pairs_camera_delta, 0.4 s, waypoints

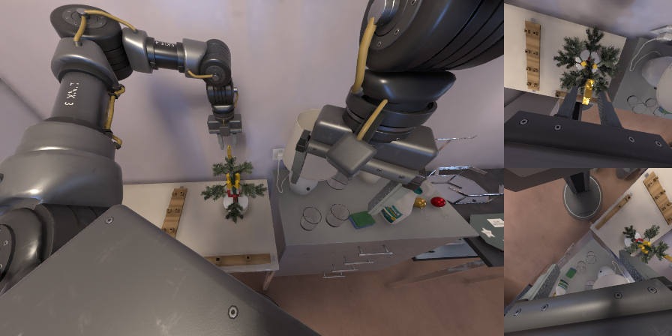R 129 34 267, 0 67 74, -88 -35 32, 110. L -90 -85 642, 0 68 74, 100 -4 3, 37. Base. Camera 869, 0 -67 -74

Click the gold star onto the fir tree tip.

R: position x=+0 y=+1 z=-1 rotation rx=+0.1 ry=+0.0 rz=+0.0 | L: position x=-32 y=+16 z=-50 rotation rx=+0.3 ry=+0.0 rz=+0.0 grip=+15 | base forward=+0 left=+0 turn_left=+0.0
